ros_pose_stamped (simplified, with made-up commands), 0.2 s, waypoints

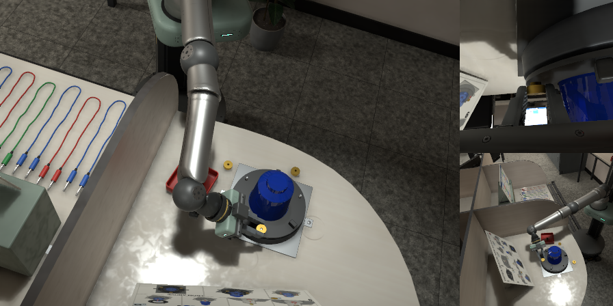R 827 17 61, 29 76 -58, -93 36 0, 24. Base. Camera 1218 -300 1169, -47 23 -85, 25 96 12
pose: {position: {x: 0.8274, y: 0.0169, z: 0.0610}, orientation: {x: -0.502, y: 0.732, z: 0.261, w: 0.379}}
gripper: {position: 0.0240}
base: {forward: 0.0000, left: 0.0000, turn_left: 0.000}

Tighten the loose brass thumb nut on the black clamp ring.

pose: {position: {x: 0.8280, y: 0.0164, z: 0.0609}, orientation: {x: -0.491, y: 0.739, z: 0.255, w: 0.385}}
gripper: {position: 0.0000}
